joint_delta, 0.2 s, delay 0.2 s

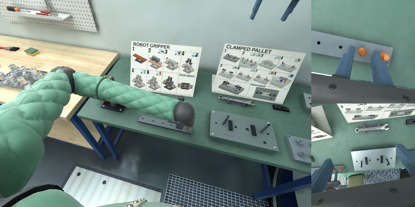R joints 99 49 -82 87 -85 105 -141, 860 -351 1328, 0 0 -100, 0 -100 0, 110. L joints 68 27 -98 126 39 -89 95, 561 -54 924, 40 -5 -91, -12 -99 0, 30. Torso joints 801. Base. Head 8 49. Camera 142 8 1556, 64 10 -76, 15 -99 0

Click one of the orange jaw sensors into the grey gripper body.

L484498488487474510500500 B500500500 E500500
